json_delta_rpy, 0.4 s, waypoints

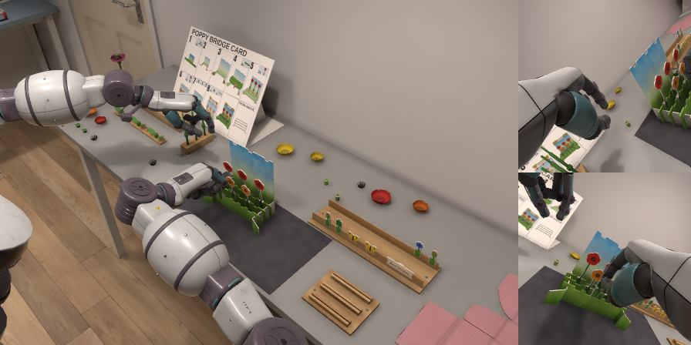R 661 279 94, 52 8 -85, 84 12 52, 0, tips 27 76 142, 30 89 156, 9 55 93. L 721 492 151, 35 -13 -93, -86 34 -38, 0, tips 24 -60 149, 30 -96 155, 8 -54 93. Base. Camera 322 -577 922, 37 67 -64, 85 -52 -4

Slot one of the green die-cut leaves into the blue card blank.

{"right": {"position": {"x": 16.4, "y": 32.2, "z": -10.7}, "rotation": {"roll": 0.1, "pitch": -0.1, "yaw": 0.1}, "thumb": {"thumb_x": 0.3, "thumb_y": 3.6, "thumb_z": -2.0}, "index": {"index_x": -0.3, "index_y": -3.5, "index_z": 0.1}, "middle": {"middle_x": 0.0, "middle_y": -0.3, "middle_z": -0.7}}, "left": {"position": {"x": -0.1, "y": 0.0, "z": -0.4}, "rotation": {"roll": 0.0, "pitch": -0.1, "yaw": 0.0}, "thumb": {"thumb_x": 0.2, "thumb_y": -0.5, "thumb_z": 0.0}, "index": {"index_x": 0.0, "index_y": -0.2, "index_z": 0.0}, "middle": {"middle_x": 0.0, "middle_y": 0.1, "middle_z": 0.0}}, "base": {"forward": 0.1, "left": 0.0, "turn_left": 0.0}}
